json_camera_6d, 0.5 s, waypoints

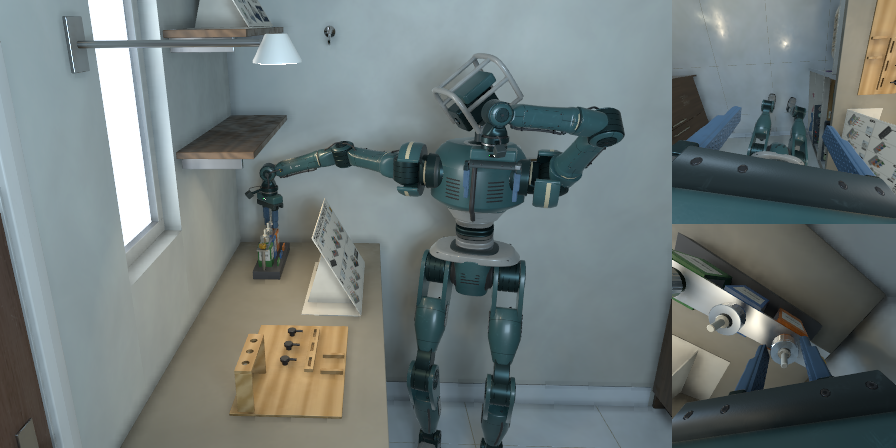R -256 -2 2224, 1 94 34, -68 -24 70, 42. L 397 -76 1454, 1 94 34, -94 -10 31, 110. Base. Camera 1683, -1 -94 -34
{"right": {"position": [-0.256, -0.002, 2.224], "rotation": [-0.737, 0.236, -0.633, -0.676, -0.242, 0.696], "gripper": 0.042}, "left": {"position": [0.397, -0.076, 1.454], "rotation": [-0.330, 0.320, -0.888, -0.944, -0.101, 0.314], "gripper": 0.110}, "base": [0.000, 0.000, 0.000]}

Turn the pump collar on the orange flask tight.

{"right": {"position": [-0.256, -0.002, 2.223], "rotation": [-0.734, 0.236, -0.636, -0.679, -0.241, 0.694], "gripper": 0.027}, "left": {"position": [0.397, -0.076, 1.454], "rotation": [-0.329, 0.320, -0.888, -0.944, -0.101, 0.314], "gripper": 0.110}, "base": [0.000, 0.000, 0.000]}
